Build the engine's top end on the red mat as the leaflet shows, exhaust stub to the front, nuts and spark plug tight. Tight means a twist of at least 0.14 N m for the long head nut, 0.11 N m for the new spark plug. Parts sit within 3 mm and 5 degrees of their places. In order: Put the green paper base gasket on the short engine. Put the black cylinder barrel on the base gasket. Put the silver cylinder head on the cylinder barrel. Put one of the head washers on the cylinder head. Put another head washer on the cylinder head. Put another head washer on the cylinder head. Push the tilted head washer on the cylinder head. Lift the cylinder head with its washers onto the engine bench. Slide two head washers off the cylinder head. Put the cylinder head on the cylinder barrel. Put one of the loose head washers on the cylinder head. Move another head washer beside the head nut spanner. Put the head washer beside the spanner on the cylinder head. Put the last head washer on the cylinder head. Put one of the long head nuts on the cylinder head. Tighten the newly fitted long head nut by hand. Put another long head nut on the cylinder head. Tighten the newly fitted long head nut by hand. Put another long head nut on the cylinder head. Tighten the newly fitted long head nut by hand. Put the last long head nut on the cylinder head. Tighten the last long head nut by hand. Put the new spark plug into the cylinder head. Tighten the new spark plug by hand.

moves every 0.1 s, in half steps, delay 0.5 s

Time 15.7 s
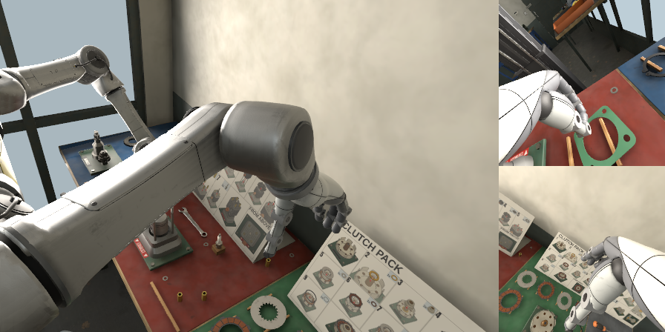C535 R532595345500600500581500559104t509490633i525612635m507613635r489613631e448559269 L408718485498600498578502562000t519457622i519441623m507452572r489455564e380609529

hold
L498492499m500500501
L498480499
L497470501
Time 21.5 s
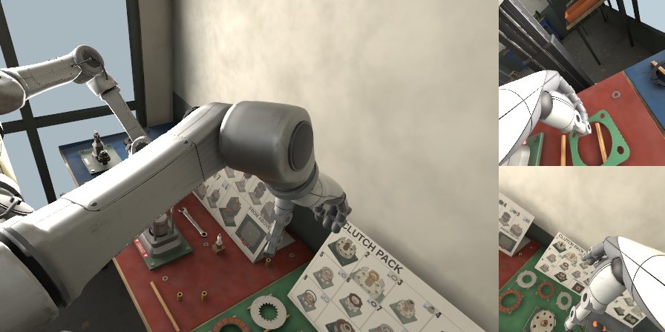C535 R532595345500600500581500559104t509490633i525612635m507613635r489613631e448560269 L406719485498600498568502574000t519454622i520442624m507453575r489456566e374610531

Lt499506500i499495500m500500502r500501503
Lt498513500i499489500r500501505
Lt497514500i498488500m500500502r500501505
Lm500500502r500500503
Lm500501504
hold
Lm500500502
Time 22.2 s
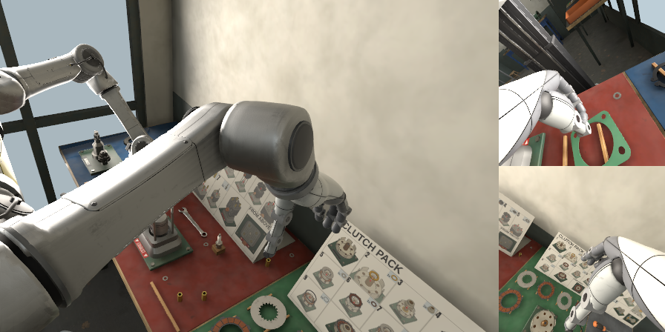C535 R532595345500600500581500559104t509490633i525612635m507613635r489613631e448560269 L406718485498600498568502574000t518457622i519439624m507452575r489456567e374609531

L497492501i500501500m500500501
L497480501
L497470501t500499500
L496470500i500501500
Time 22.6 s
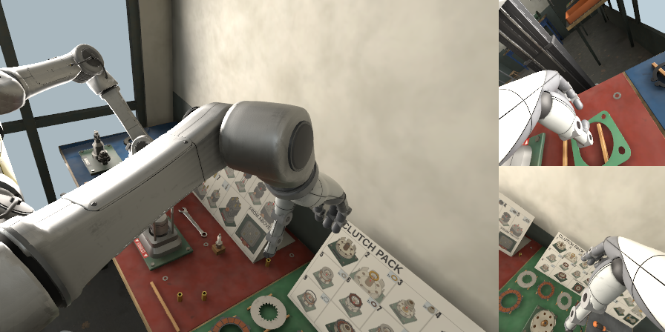C535 R532595345500600500581500559104t509490633i525612635m507613635r489613631e448560269 L406718485498600498568502574012t516469622i518428624m507453579r489457571e374609531

L498478499
L498488499
hold
hold
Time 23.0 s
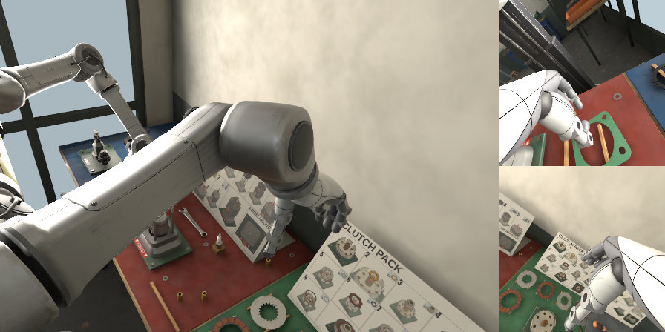C535 R532595345500600500581500559104t509490633i525612635m507613635r489613631e448560269 L406715485498600499568502574012t516469622i518429624m507453580r489456571e373607531

hold
L497508501
L497520501500502500500
L497532501
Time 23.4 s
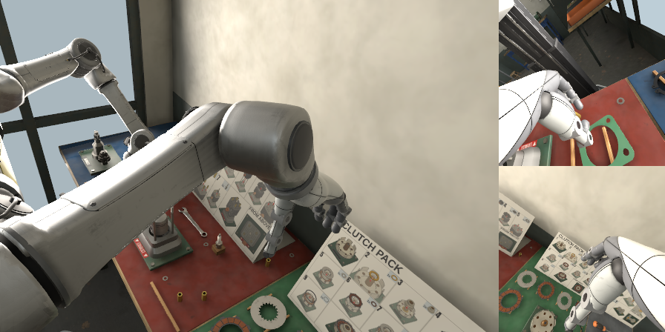C535 R532595345500600500581500559104t509490633i525612635m507613635r489613631e448560269 L406712485498600499568502574011t517469622i518429624m507453580r489456571e373605531

L499538502
L497540501
L497536501e514524494
L498528499500502500500
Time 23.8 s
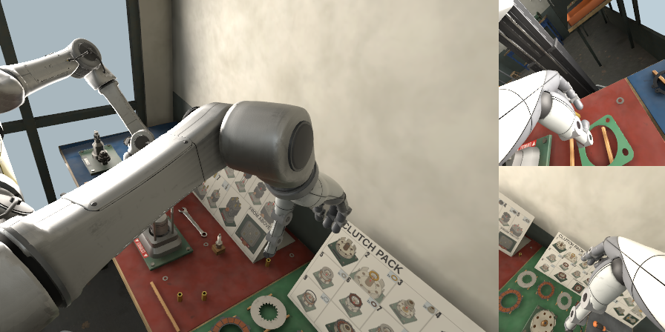C535 R532595345500600500581500559104t509490633i525612635m507613635r489613631e448560269 L406713485498600498568502574011t517469622i518429624m507453580r489456571e373605531

L497520501
L498512499
L498508499
hold
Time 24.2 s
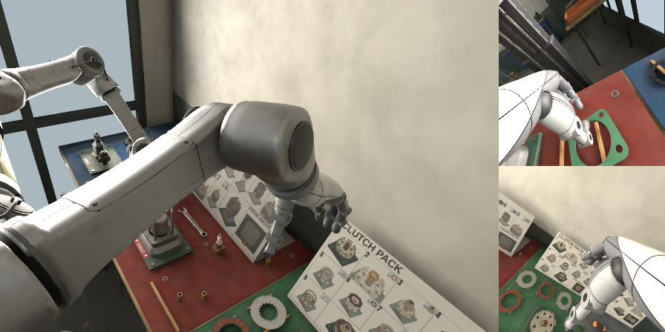C535 R532595345500600500581500559104t509490633i525612635m507613635r489613631e448560269 L406721485498600498568503573011t517469622i518429624m507453580r489456571e375611531

hold
hold
L497496501t500501500
L497492501
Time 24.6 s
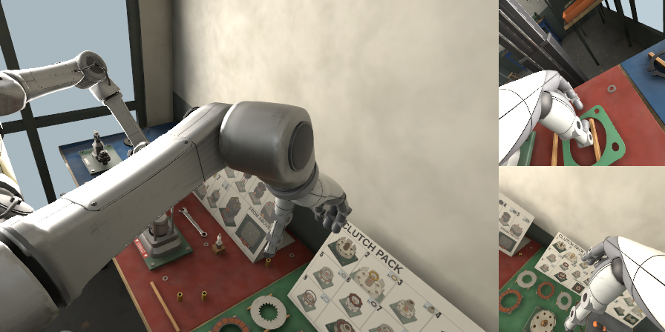C535 R532595345500600500581500559104t509490633i525612635m507613635r489613631e448559269 L406725485498600498569503572011t517468622i518429624m507453580r489456571e377615530

hold
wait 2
Lt500497500i500504500
Lt501495500i501505500
Li501505500
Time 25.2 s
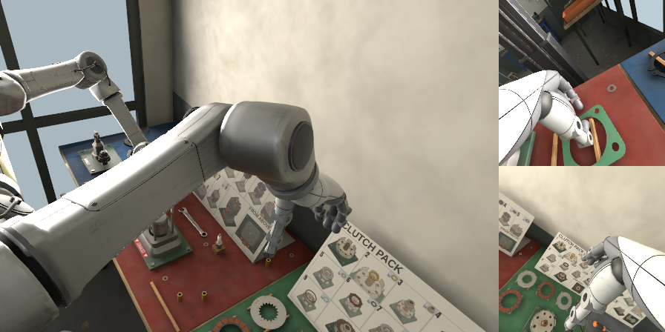C535 R532595345500600500581500559104t509490633i525612635m507613635r489613631e448560269 L406724485498600498569503572011t516469622i518429624m507453580r489456571e377614530

Lt501495500i501505500
Lt501495500i501505500
Li500505500
Lt501495500i500505500
Lt501495500i500505500
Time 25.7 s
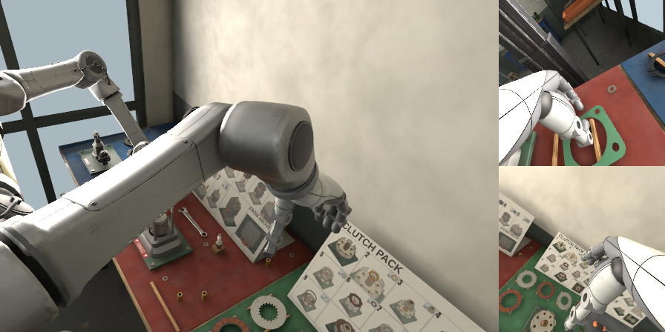C535 R532595345500600500581500559104t509490633i525612635m507613635r489613631e448559269 L406724485498600498569503572006t517466622i518433624m507453580r489456571e377614530

Li501505499
Lt501496500
L497498501t500497499i500503498m500500499
L497494501t501494498i501506497m500500497r500500497
